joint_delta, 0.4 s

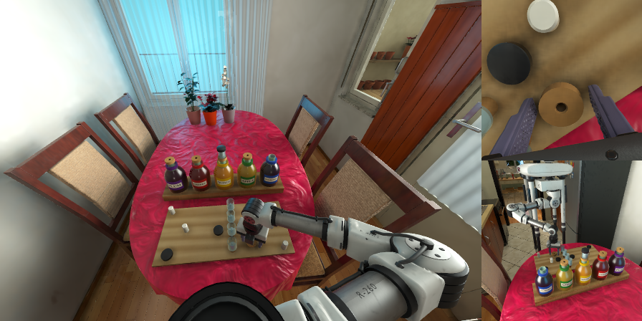R joints 88 90 -115 136 71 -73 83, 530 -118 792, 1 -1 -100, -53 -85 1, 59. Torso joints 666. Base. Head -11 40. Camera 253 -17 1467, 75 -15 -64, -20 -98 0

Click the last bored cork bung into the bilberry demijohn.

R500500500500500500500461 B500500500
